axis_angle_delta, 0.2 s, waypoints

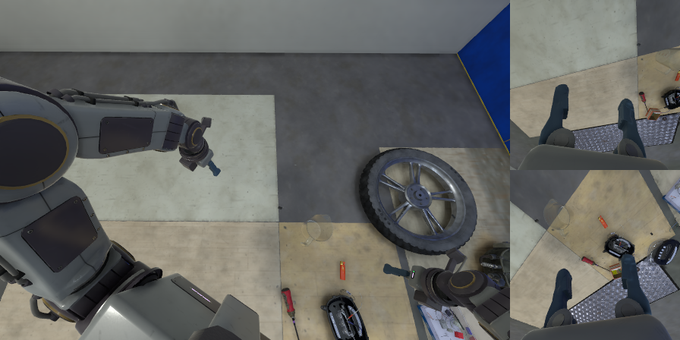R 334 -346 487, 0 0 -100, 0 -100 0, 72. L 324 269 527, 0 0 -100, 0 -100 0, 72. Base. Camera 208 28 1051, 31 18 -93, 50 -86 0

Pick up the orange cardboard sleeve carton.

right position: 0.0 0.0 -2.0
left position: 0.0 0.0 -1.8
base: 0.0 0.0 0.0
